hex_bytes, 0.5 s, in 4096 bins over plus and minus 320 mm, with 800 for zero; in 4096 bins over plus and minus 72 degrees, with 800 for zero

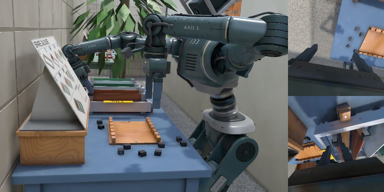R -245 292 1354, 49 87 8, -16 0 99, 33. L 34 193 804, 1 100 -1, -16 1 99, 110. Base. Camera 417, 1 22 97, 100 -5 0

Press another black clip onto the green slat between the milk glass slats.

72B5A57CA8AC9FF9FCBEC800800800800800800000800800800
